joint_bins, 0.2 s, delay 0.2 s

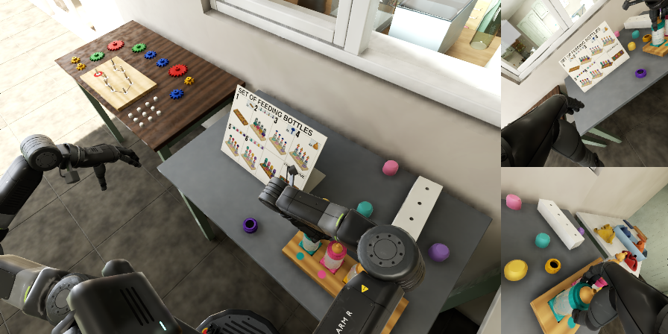R joints 110 17 -117 98 90 -102 157, 459 -138 143, 0 0 -100, 14 -99 0, 45, tips 15 16 124, 24 76 125, 6 76 125, -11 43 56, -22 42 51. L joints 101 103 -71 119 103 -77 -2, 330 434 292, 0 -1 -100, -94 34 0, 96, tips 15 12 123, 21 -106 124, 4 -106 125, -13 -107 122, -28 -104 102. Torso joints 279. Base. Camera 97 -199 974, 49 33 -81, 45 -89 -10

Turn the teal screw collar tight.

131 134 127 143 112 137 107 125 127 120 129 128 133 128 128 133 129 128 128 128 128 128 128 128 128 128 128 128 128 128 255 128 128 128 128 128 128 128 128 128 128 128 128 128 128 128 128 128 128 128
